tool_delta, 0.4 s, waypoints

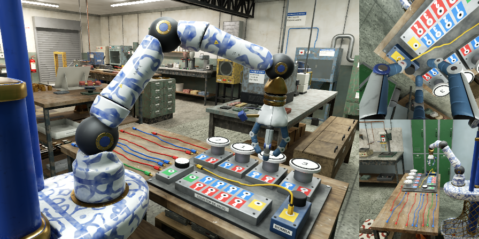R 269 291 718, -1 100 4, 37 -3 93, 40, tips 0 -28 147, 24 14 147, -25 14 147. Base. Camera 1363, 1 26 96, 100 -3 0

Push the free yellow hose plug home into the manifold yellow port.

R560552523504501559499t500500500i500500500m500500500 B500500500
